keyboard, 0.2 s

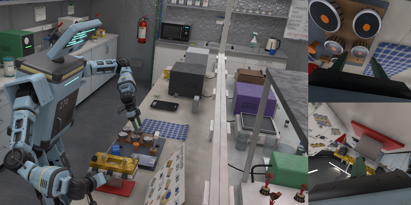R -137 839 1144, 46 32 83, -75 65 16, 0. L -24 874 1758, 41 91 -10, 25 -1 97, 67. Base. Camera 953, 3 37 93, 100 -9 0

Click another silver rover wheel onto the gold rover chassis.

L> d1 f17 s1
